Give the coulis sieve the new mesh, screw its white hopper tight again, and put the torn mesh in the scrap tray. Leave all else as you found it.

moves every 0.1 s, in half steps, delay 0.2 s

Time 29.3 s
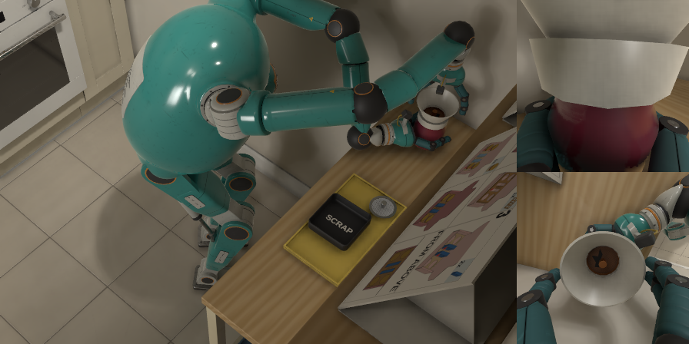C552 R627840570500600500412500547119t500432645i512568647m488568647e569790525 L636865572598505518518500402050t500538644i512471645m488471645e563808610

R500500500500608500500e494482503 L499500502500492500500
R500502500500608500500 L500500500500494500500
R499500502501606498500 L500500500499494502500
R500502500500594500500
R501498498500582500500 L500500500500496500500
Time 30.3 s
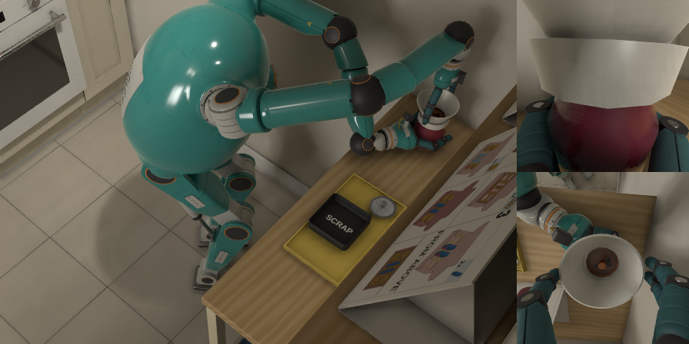C552 R627840570500600500560500580119t500432645i512568647m488568647e567784526 L636865572596505528528500404050t500538644i512471645m488471645e562811607

hold
R500500500500498500500t500508500i500492500m500492500
R500500500500496500500t500512500i500488500m500488500
R498500499500494500500i500489500m500489500
R498500499502492501500t500499501i500489500m500489500
R500500500500488500500t500495501i500501500m500499500
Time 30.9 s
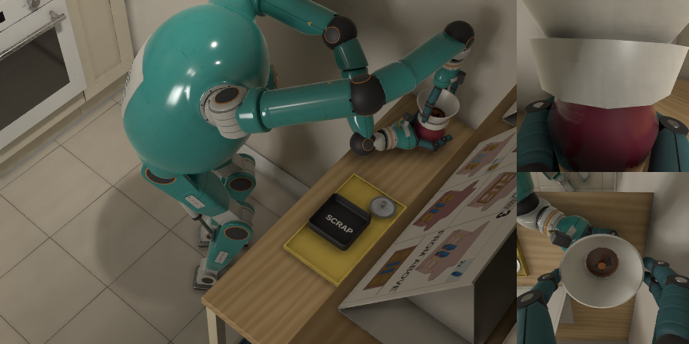C552 R627840570500600500562500579110t500436646i512563647m488563647e567784526 L636865572596505528528500404050t500538644i512471645m488471645e562811607

R500500500500482500500t500507502i500495501m500494501
R500500500500470500500t500522502i500489501m500489501
R500500500500456500500t500529501i500480501m500482501
R500500500500440500500m500482501 L500500500500502500500
R499498502501424498500t500529499i500477499m500478500 L500500500500504500500
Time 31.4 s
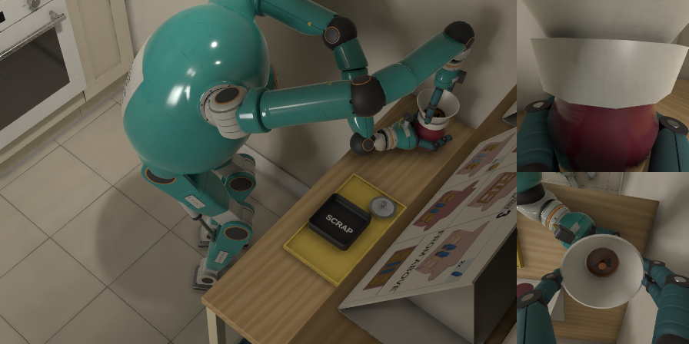C552 R627840570500600500551500586101t500438646i512556647m488556647e567785526 L636865572596505528528500404050t500538644i512471645m488471645e562811607

R501498503501408498500 L500500500500506500500
R501498503500396500500m500478500 L500500500500506500500
R500498500500390500500t500528500i500479500 L501500498500506500500
R500496500502390501500 L499502497500506500500
R500496500502392501500 L499502497500508500500
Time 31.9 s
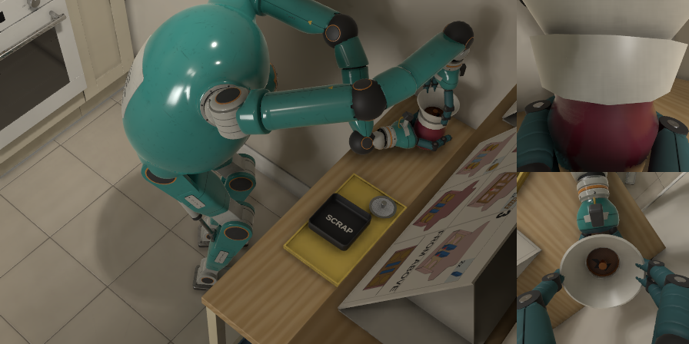C552 R627840570500600499474501596097t500440645i512553646m488554646e568787525 L636865572597505525525500403050t500538644i512471645m488471645e563810608

R499498502500392500500 L499502497500510500500
R499498502500390500500 L499502497500510500500
R499496502500390500500 L501502498502510501500
R499498502500392500500 L502502496502510501500
R499496502500390500500e501500503 L502502496500510500500
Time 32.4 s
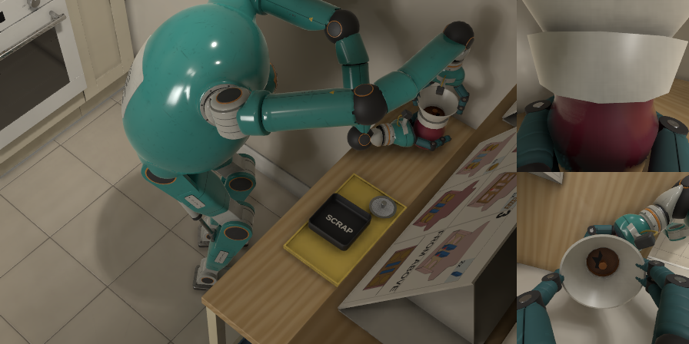C552 R627840570500600500403500526097t500439645i512553646m488554646e569790524 L636865572598505518518499402050t500538644i512471645m488471645e564808610

R499496502500390500500 L501502498500510500500e499488502
R499496502500392500500 L501502498502510501500
R499496502500392500500 L504502497502510501500
R498498504500390500500 L501502498502510501500
R498496504500390500500 L502502501502510501500
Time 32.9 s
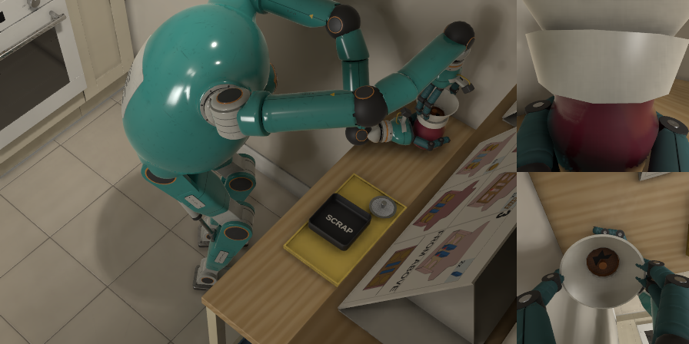C552 R627839570500600500421500438097t500439645i512553646m488554646e569792524 L636865571599505510510499400050t500538644i512471645m488471645e564804611

R498496504500390500500 L503502499501510503500
R499496502500390500500 L503502499499510502500
R497496501500392500500 L503502499500510500500
R497496501501392498500 L502502501502510501500
R499496502500392500500 L504502502502510501500
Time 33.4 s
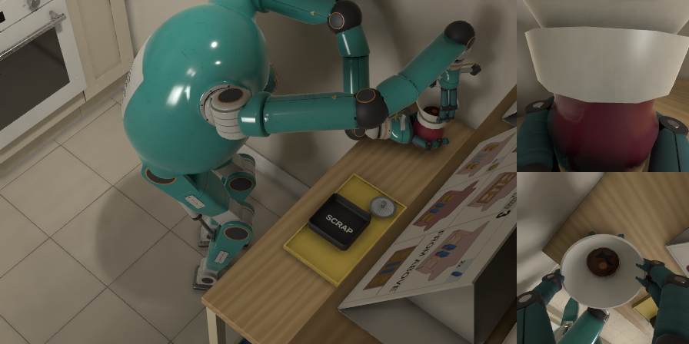C552 R627839570500600500524500403097t500440645i512553646m488554646e570794524 L636865570600505500500499400050t500538644i512471645m488471645e565802613

R500496500500390500500 L504502502499508502500
R500496500500390500500 L502502501499508502500
R498496499500392500500 L502502501500508500500
R498496499500394500500 L502500501500506500500
R500496500501404498500 L502502501499504502500
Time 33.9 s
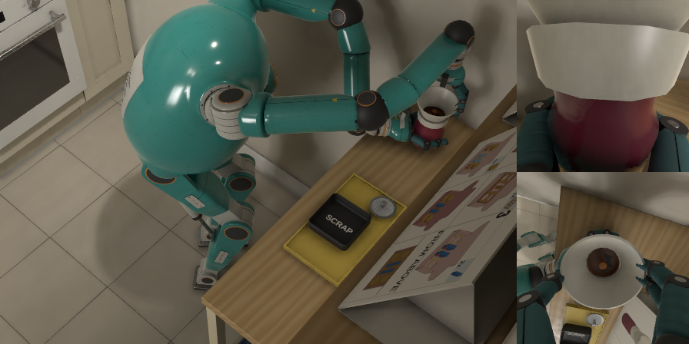C552 R627839570500600500596500471097t500440645i512553646m488555646e570796525 L636865569600505492492500400050t500538644i512471645m488471645e565800614

R500496500501418498500 L502502501499504502500
R500496500498438499500 L499500502500504500500
R500496500498458499500
R500496500501478498500e497490496
hold
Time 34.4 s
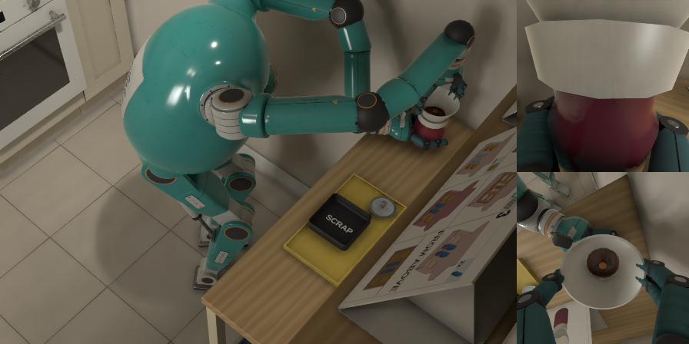C552 R627839570499600500586501550097t500440645i512553646m488554646e571797525 L636865569599505488488500401050t500538644i512471645m488471645e566800615

hold
hold
hold
R500498500
R500494500
R500490500
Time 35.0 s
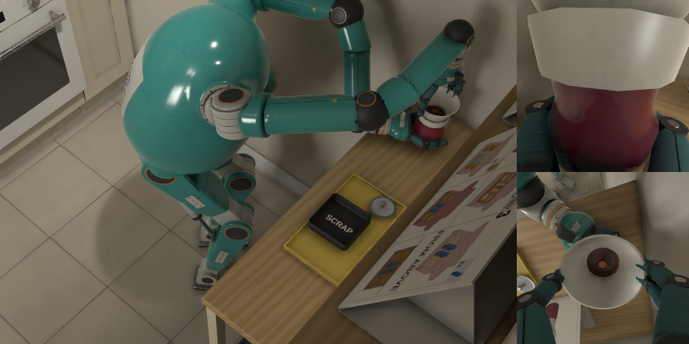C552 R627839570500600500581500558097t500440645i512553646m488554646e570796524 L636865569599505488488500401050t500538644i512471645m488471645e566800615

R499486502500502500500
R499480502500508500500
R498466499500514500500
R495454493500518500500
R487454477500518500500
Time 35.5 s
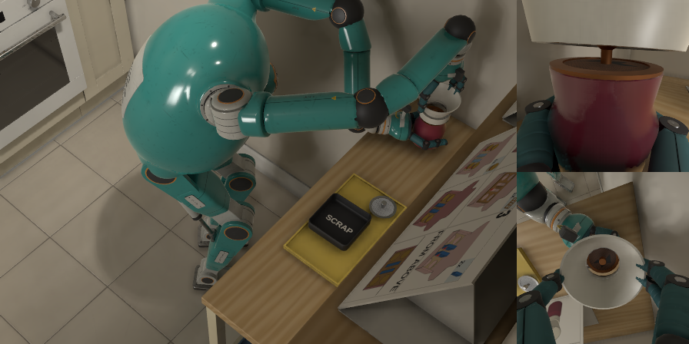C552 R627835570500600500583500556097t500440645i512553646m488554646e570794525 L636865569599505488488500401050t500538644i512471645m488471645e566800615

R477462461499516502500
R469484443499512502500
R462510430500510500500
R459536427500508500500
R458552429500506500500
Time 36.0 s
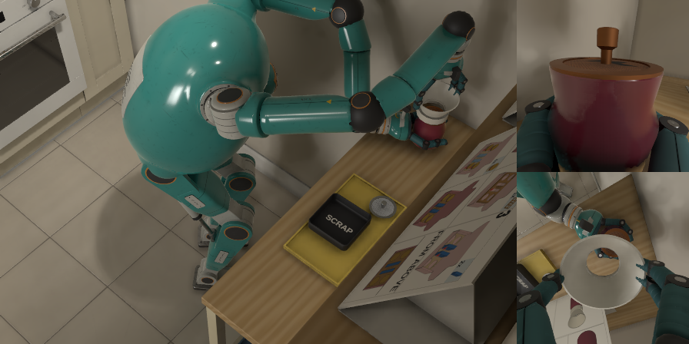C552 R621826560500600500591500542097t500440645i512553646m488554646e567789518 L636865569599505488487500401050t500538644i512471645m488471645e566800615

R461562432500506500500
R464568436499506502500
R470572446501504503500
R476574456502504501500
R484572469500502500500
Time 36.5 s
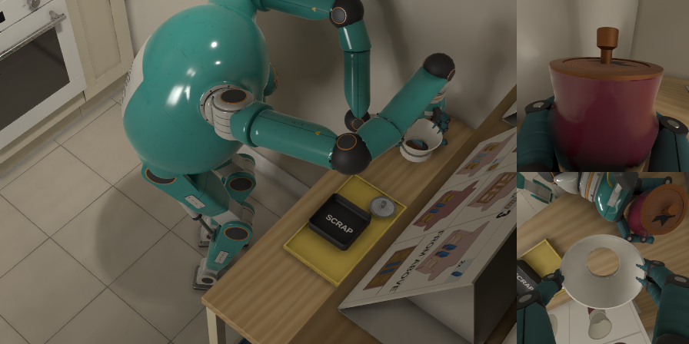C552 R610842541500600500593500537097t500440645i512553646m488554646e557797494 L636865569599505487487500401050t500538644i512471645m488471645e566800615

R491566482e486520479
R497552494e494514490
R500538500e501512498
R500524500
R500512500
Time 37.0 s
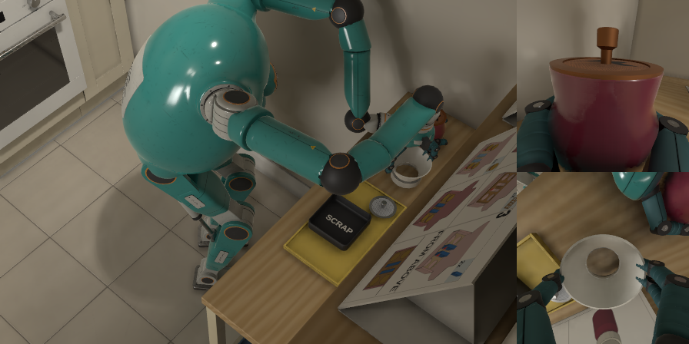C552 R607860536500600500593500536097t500440645i512553646m488554646e552804485 L636865569599505487487500401050t500538644i512471645m488471645e566800615

hold
hold
R500500500500502500500t500521501i500484501m500484501
R500500500500504500500t500507501i500495501m500495501
R500500500500504500500t500499500i500501500m500501500
R500498500500504500500t500498500i500502500m500502500
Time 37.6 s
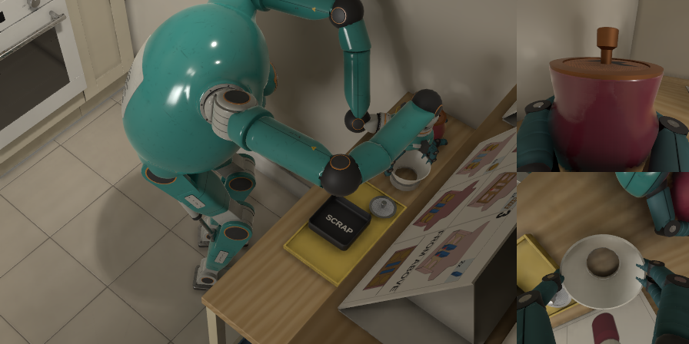C552 R607862536500600500594500535097t500440645i512553646m488555646e552805485 L636865569599505487487500401050t500538644i512471645m488471645e566800615

R500490500t500498500i500503500m500503500
R500476500t500497500i500503500m500503500
R500458500500498500500t500492500i500512500m500511500
R500448500500496500500t500494501
R500454500t500498501m500507500
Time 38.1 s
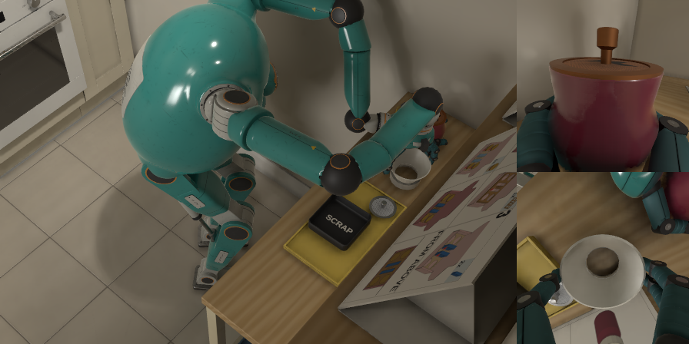C552 R607860536500600500595500533104t500436645i512557646m488558646e552804485 L636865569599505487487500401050t500538644i512471645m488471645e566800615

R500470500500498500500i500502500m500501500
R500486500
Rt500501500
hold
Lt500478495i500513499m500515497
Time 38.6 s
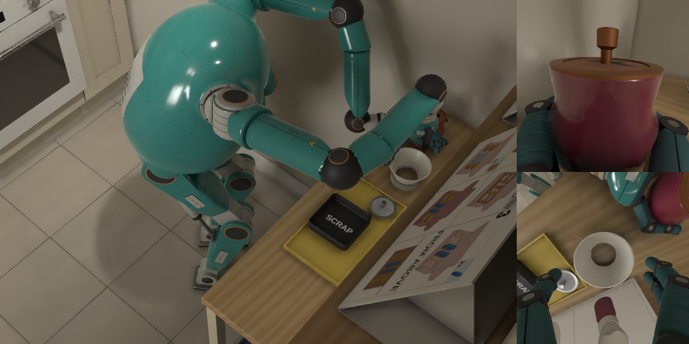C552 R607849536500600500594500535120t500431646i512568647m488568646e552800486 L636865569599505487487500401050t500538644i512471645m488471645e566800615

Rt500504500i500496500m500495500
R500498500500502500500t500512500i500488500m500487500
R503494504500506500500i500488500m500487500
R508486511500506500500t500508500i500488500m500488500
R510478519500506500500t500505500i500488500m500487500
R516470531500506500500t500504500i500488500m500487500
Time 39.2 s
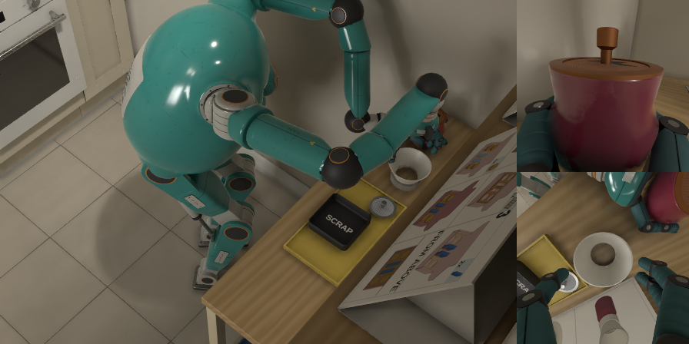C552 R608848536500600500595500532096t500442646i512557647m488555646e552800487 L636865569599505488488500401050t500538644i512470645m488471645e566800615

R523462539t500506499i500488500m500488500
R528462546t500508499i500488500m500488500
R531466552t500509500i500488500m500488500
R533472558t500509500i500488500m500488500
R535478559t500509500i500488500m500488500
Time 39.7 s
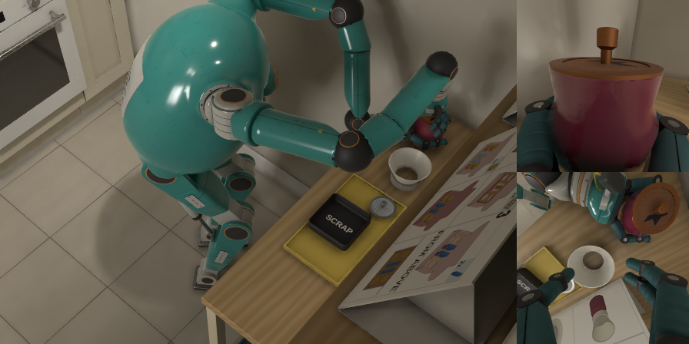C552 R613839546500600500596500529069t500451645i512539647m488537646e558797496 L636865569599505488488500401050t500538644i512470645m488471645e566800615

R535482559t500511500i500488500m500490500 Li500515498
R535490559t500512500i500495500m500495500
R532502555t500512500i500495500m500497500
R527512548t500512500m500498500
R520520535t500504499i500494499m500494499
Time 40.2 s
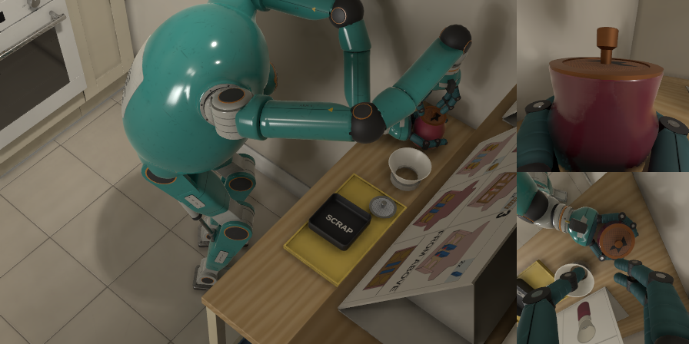C552 R623835563499600500596501529039t500467646i512524647m488523646e567794514 L636865569599505488488500401050t500538644i512470645m488471645e566800615

R515526524t500502500i500499500m500499500
R510522512t500505499i500496499m500497499
R504514505t500513497i500492498m500493498
Rt500501500i500499500m500500501
Rt500498501i500504501m500504501
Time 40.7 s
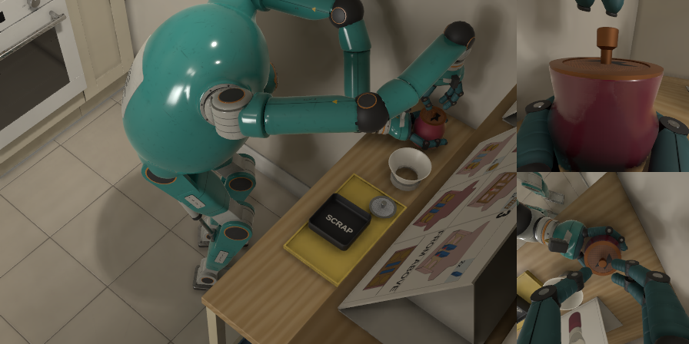C552 R627840570500600500596500529025t500477645i512519646m488519646e571797524 L636865569599505488488500401050t500538644i512470645m488471645e566800615

hold
hold
R496506503t500503500i500497500m500497500
R493512505t500503499i500497499m500497499
R494520503t500510497i500491498m500492498e499500493
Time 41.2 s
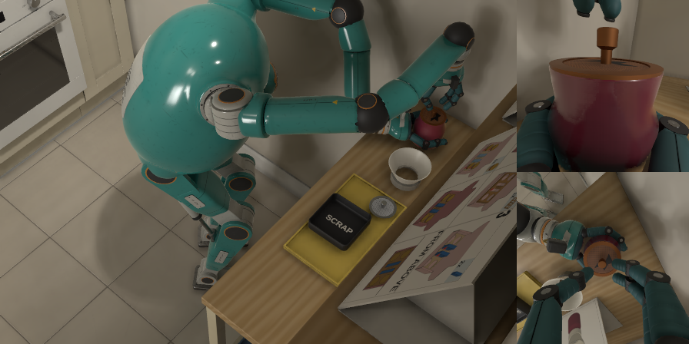C552 R628841570500600500596500529026t500478645i512521647m488521646e571797524 L636865569599505488488500401050t500538644i512470645m488471645e566800615

R496526503t500501500i500499500m500499500e499504493
R496522503t500508497i500493498m500493498
R499514502t500497502i500502501m500501501
R500508500t500504499i500497499m500497499
Rt500496502i500503501m500503501
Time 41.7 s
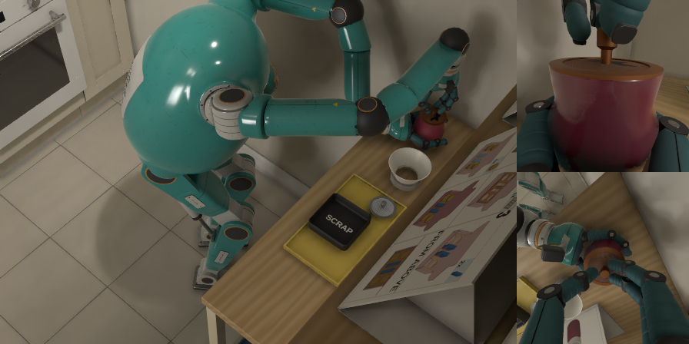C552 R626846571500600500596500529014t500484644i512515645m488516645e571799522 L636865569599505488488500401050t500538644i512470645m488471645e566800615

Ri500503501m500502501
hold
Rt500502501i500498501m500498501
R500500500500504500500t500504500i500496500m500496500
R500500500500506500500t500504500i500495500m500495500
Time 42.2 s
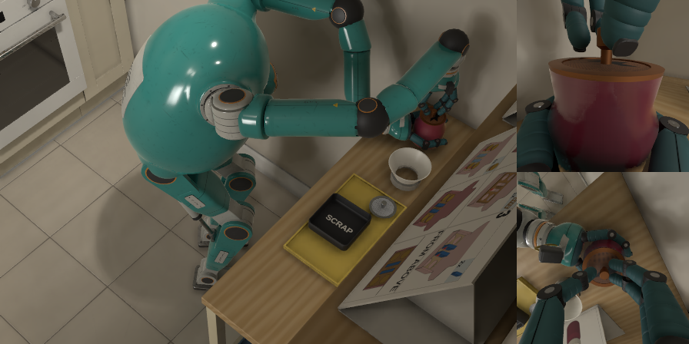C552 R626847571500600500596500529017t500483645i512517646m488517646e571799522 L636865569599505488488500401050t500538644i512470645m488471645e566800615

R500500500500504500500t500504500i500495500m500495500
R500500500500504500500t500501500i500499500m500499500
R498500499500506500500t500504498i500498498m500497498
R498500499500506500500i500498498
R500500500500506500500t500502499i500499500
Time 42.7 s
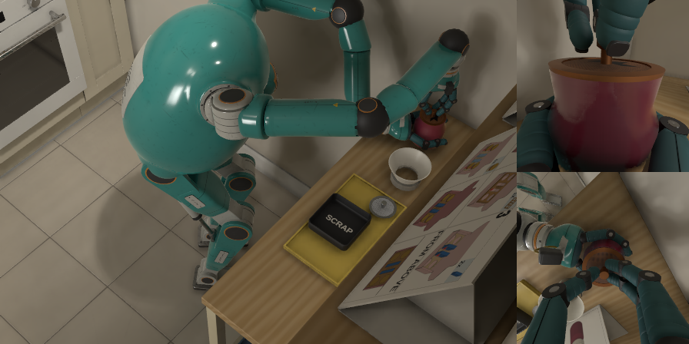C552 R626847571500600500597500525008t500487645i512511646m488513647e571799522 L636865569599505488488500401050t500538644i512470645m488471645e566800615

Rt500502499i500499500m500496499
R500492500
R500482500500498500500t500503499
R500468500500496500500i500499500m500495499
R499456497500492500500
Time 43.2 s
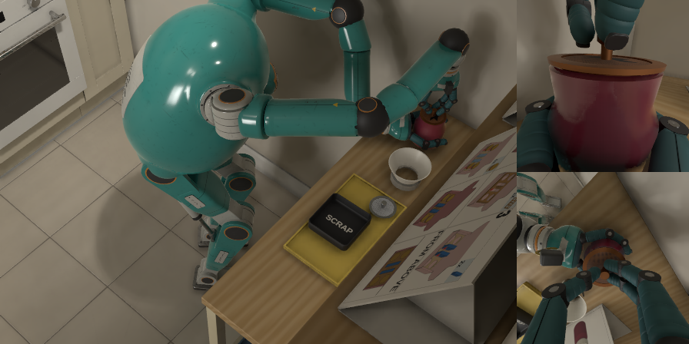C552 R626846571500600500598500522006t500488644i512510645m488513646e571799522 L636865569599505488488500401050t500538644i512470645m488471645e566800615

R491448486500492500500
R480448474500492500500
R463460458t500503499
R448478444
R439498432t500504499i500499500m500495498
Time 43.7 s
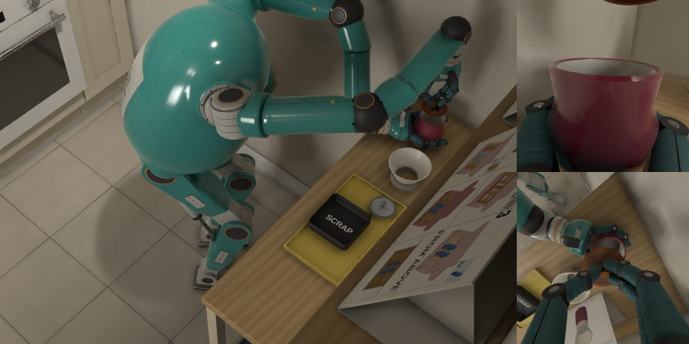C552 R623833567500600500596500528005t500489644i512509645m488513647e569793521 L636865569599505488487500401050t500538644i512471645m488471645e566800615

R432510426499504502500t500505498i500498499m500494497
R431518425499506502500t500506498i500497499m500493497
R432524426502506501500t500506498m500492497
R432526426502506501500t500507497i500497499m500491497
R432526424499508502500t500507497e429500425
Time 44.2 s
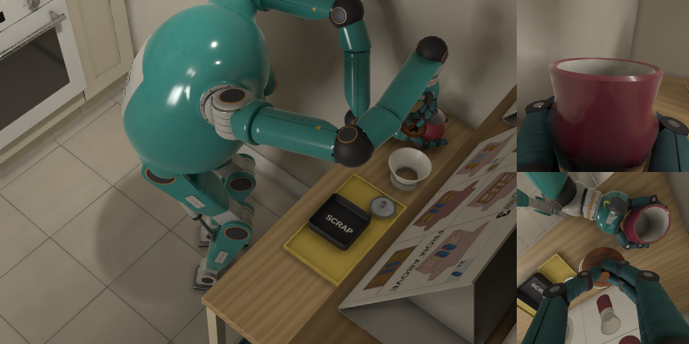C552 R605834548501600500597499526003t500490644i512507645m488513646e558794497 L636865569599505487487500401050t500538644i512471645m488471645e566800615

R431526425499508502500t500507497i500498499m500490496
R432526426499508502500m500489496
R432528426501506503500
R432526426501506503500
R432526426500508500500
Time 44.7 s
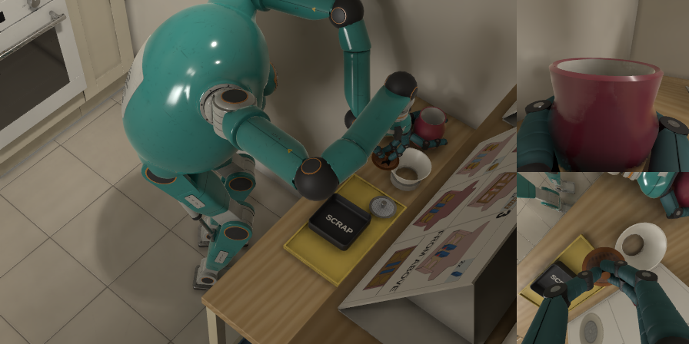C552 R588841529501600500598499519001t500490644i512504644m488513647e537795476 L636865569599505487487500401050t500538644i512470645m488471645e566800615

R432526426500508500500
R432526426499506502500
R435528430499506502500
R445528442499506502500
R458526455500504500500
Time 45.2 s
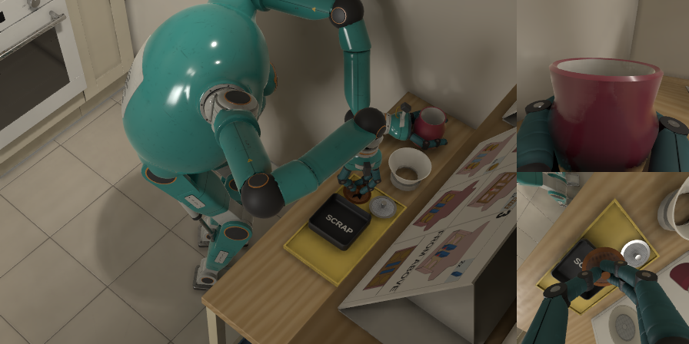C552 R569848509500600500599500513001t500490644i512504644m488513647e509794464 L636865569599505487487500401050t500538644i512470645m488471645e566800615

R473522470
R484516483
R495508493
hold
hold
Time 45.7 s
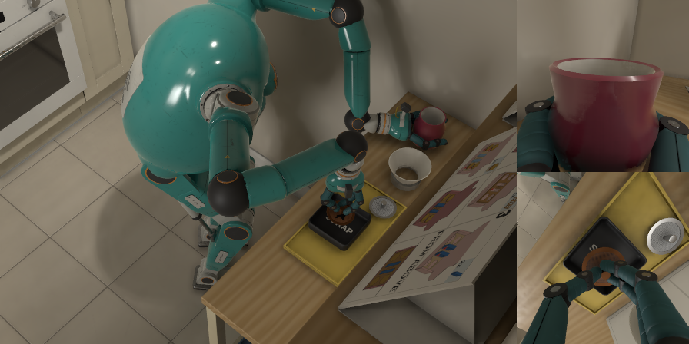C552 R558855498501600500599499510001t500490644i512504643m488513647e492791463 L636865569599505487487500401050t500538644i512471645m488471645e566800615

hold
R500508500
R500518500500500496500
R499530502498500490500e488506501
R499538502497502489500
R500536500497502492500
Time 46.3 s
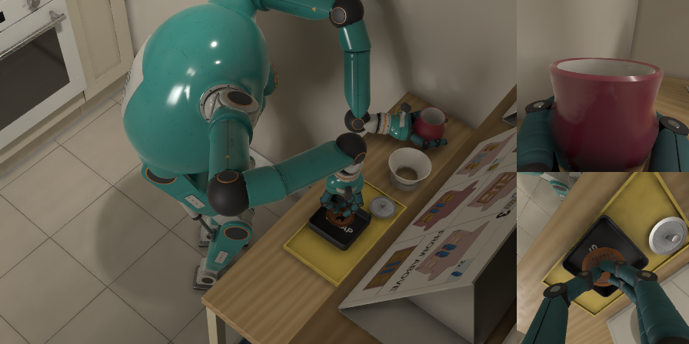C552 R558857498502600500599498510001t500490644i512504643m488513647e491791463 L636865569599505487487500401050t500538644i512470645m488471645e566800615

R500530500498500495500
R502520501
R500510500
R500504500
hold
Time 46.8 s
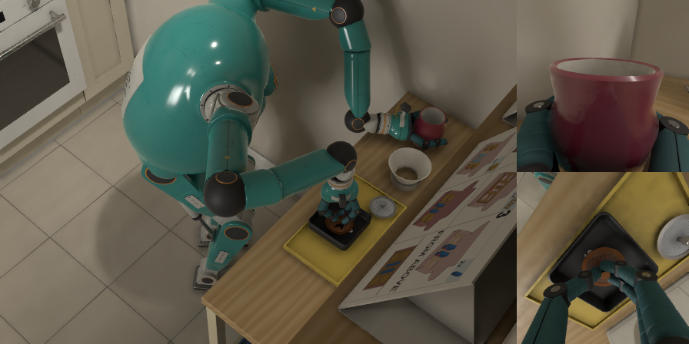C552 R558865498508600498599492510001t500490644i512504643m488513647e490792463 L636865569599505487487500401050t500538644i512471645m488471645e566800615

hold
R500504500502502501500t500503499m500494498
R500504500502504501500t500499500m500499500
R500502500500506500500t500498500i500502500m500502500
Rt500497500i500503500m500503500
R500494500t500497500i500505501m500504500
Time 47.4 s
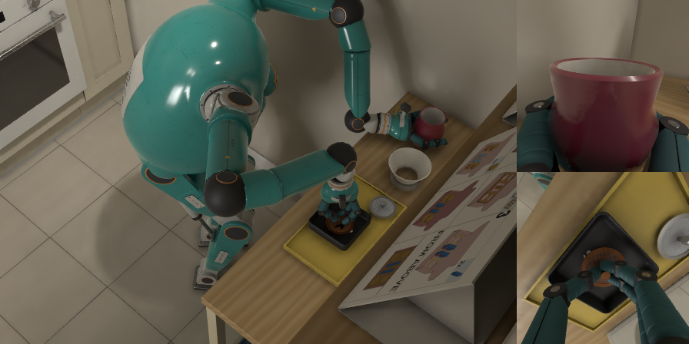C552 R558866498508600498599492508002t500490644i512504643m488513647e490792463 L636865569599505487487500401050t500538644i512471645m488471645e566800615

R500482500t500492501i500511502m500508500
R504466502500496500500t500491501i500512502m500506500
R511458506500494500500i500511502
R528466510501492503500i500507501
R549478519502492505500t500498500i500504501
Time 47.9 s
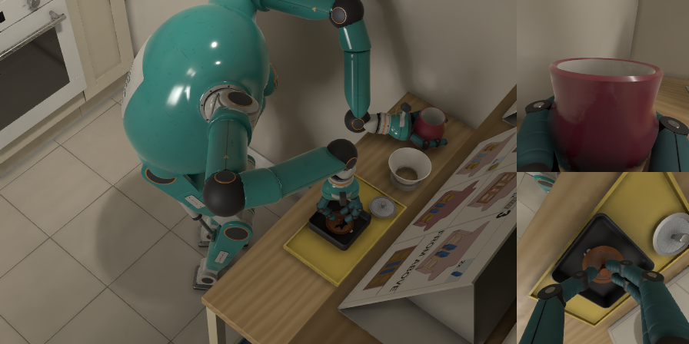C552 R559862498508600498599492508018t500482645i512514645m488520647e489792463 L636865569599505487487500401050t500538644i512471645m488471645e566800615

R568488526501492507500
R578498532501490507500 Lt500479496i500515497
R582504534500490504500i500501500
R577506534500492504500e594520519
R561508525500492504500e574510523
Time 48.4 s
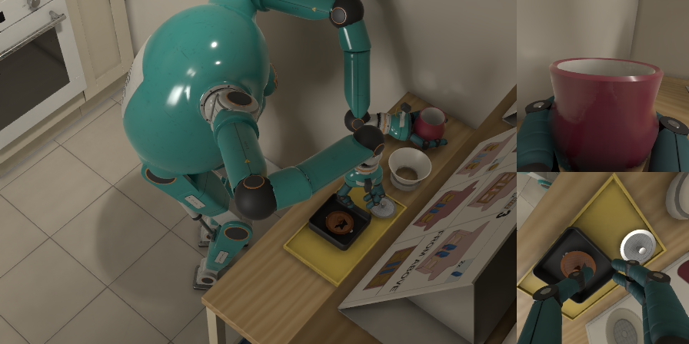C552 R573857504503600499599497516026t500478645i512521646m488522647e508796463 L636865569599505487487500401050t500538644i512471645m488471645e566800615

R545512517501494503500e550510517
R524514510
R509512505500498500500
R504506502
hold
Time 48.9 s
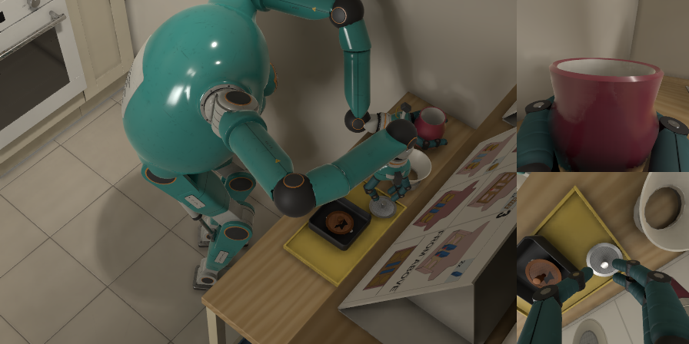C552 R588860510500600500598500521027t500478645i512521646m488522647e526800468 L636865569599505487487500401050t500538644i512471645m488471645e566800615

hold
R498500499
hold
hold
R500506500m500499500
R498514499t500504499i500497499m500496499
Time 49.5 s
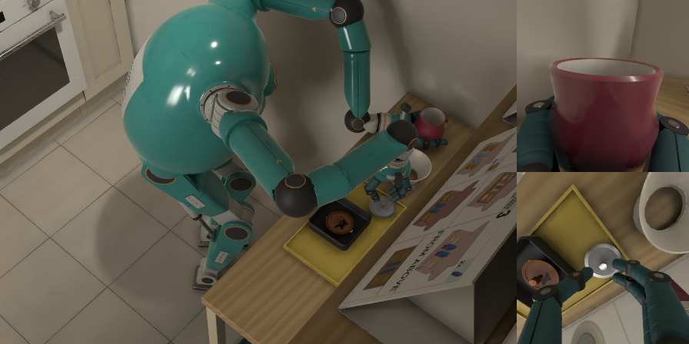C552 R588860510500600500598500522027t500478645i512521646m488522647e526800468 L636865569599505487487500401050t500538644i512471645m488471645e566800615

R498522499t500503500i500497500m500496500
R498528499t500502500i500499500m500498500
R497524501t500505499i500496500m500495499
R497516501t500500501i500500501m500499500
Rt500504499i500497499m500496499
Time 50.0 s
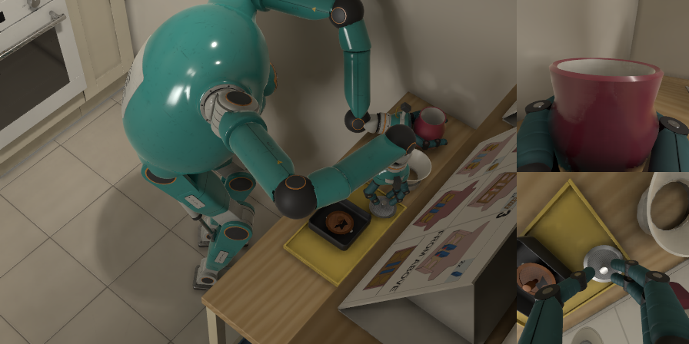C552 R588865510500600500598500522021t500480645i512519646m488518647e526801468 L636865569599505487487500401050t500538644i512471645m488471645e566800615

Rt500499500i500501500m500501500
R500500500t500500501i500499500
Rt500499501
Rt500503501i500497501m500497501
R500500500500502500500t500505500i500496500
R500500500500506500500t500505500i500495500m500495500
R500500500500506500500t500505500i500495500m500495500
